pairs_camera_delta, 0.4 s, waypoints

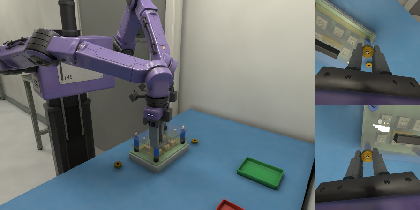R -3 114 691, -1 94 35, 38 -32 87, 25. L 26 53 859, -1 94 35, 28 -34 90, 25. Base. Camera 457, 1 -94 -35

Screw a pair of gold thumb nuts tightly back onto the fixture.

R: position x=+0 y=+0 z=+0 rotation rx=-0.8 ry=+57.1 rz=+21.2 grip=-25 | L: position x=+0 y=+0 z=+0 rotation rx=-0.9 ry=+56.6 rz=+21.5 grip=-25 | base forward=+0 left=+0 turn_left=+0.0
